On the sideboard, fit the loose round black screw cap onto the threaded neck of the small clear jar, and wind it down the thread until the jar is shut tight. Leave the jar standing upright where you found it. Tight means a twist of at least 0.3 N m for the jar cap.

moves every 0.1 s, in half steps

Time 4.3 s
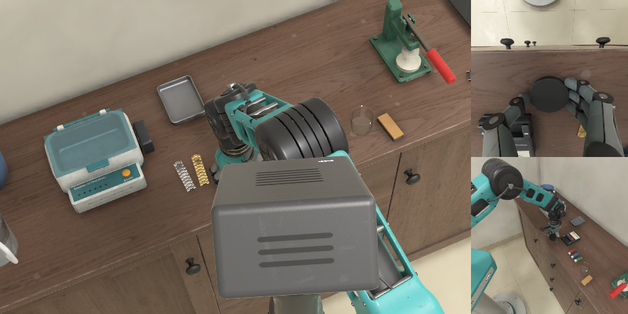C558 R476805430499600499409498458053t500465622i519527623m500533623r481529623

R500494500
R502482500
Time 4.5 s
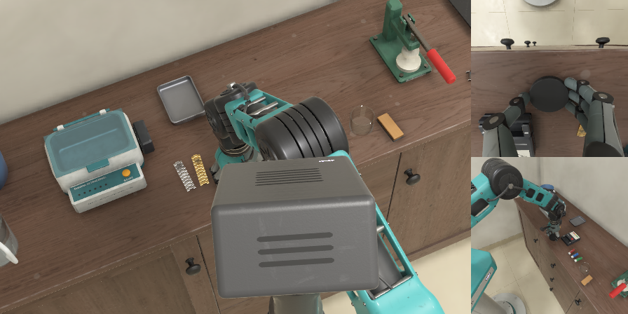C558 R477804430499600499409498458053t500465622i519527623m500533623r481528623

R508462502500494500500
R516444507500484500500
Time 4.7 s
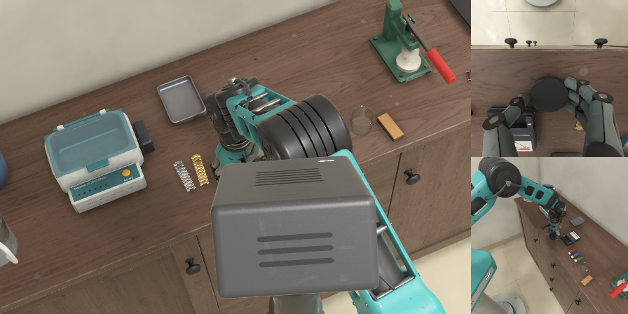C558 R478800430499600499411499455053t500465622i519527623m500533623r481528623

R533432517500476500500
R557428528500470500500
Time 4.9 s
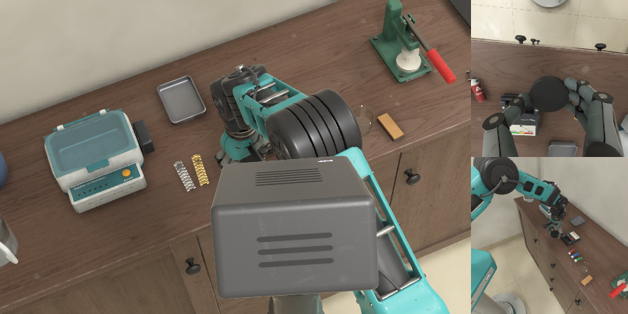C558 R482792433499600499415499447053t500465622i519527623m500533623r481528623

R579436537500466500500
R588452543500464500500
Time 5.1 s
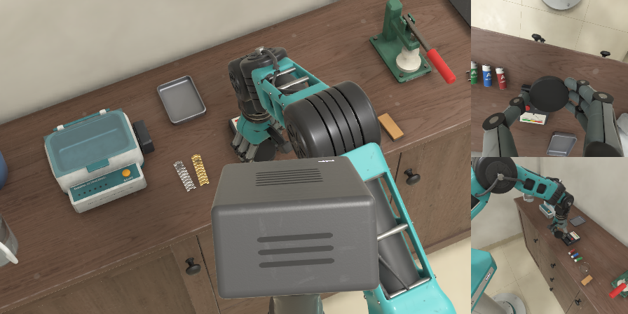C558 R491786437499600499423499436053t500465622i519527623m500533623r481528623

R596468546500464500500
R598478548500466498500
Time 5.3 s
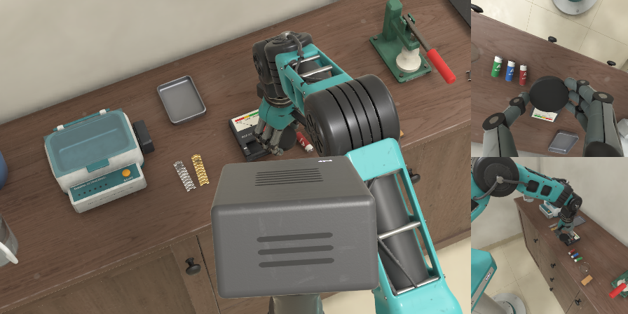C558 R501783442499600499432499426053t500465622i519527623m500533623r481528623

R600488548500466498500
R600496548500466500500
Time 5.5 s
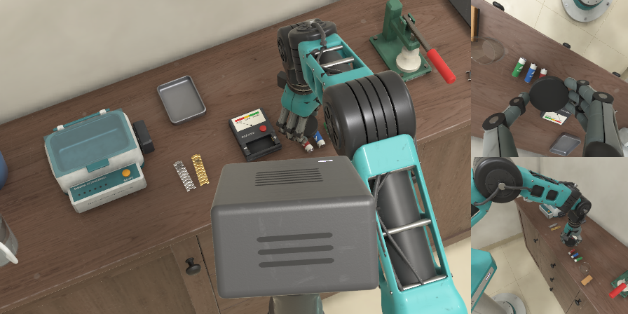C558 R512782447500600499442499418053t500465622i519527623m500533623r481528623

R602502548500466500500
R600508548502464500500
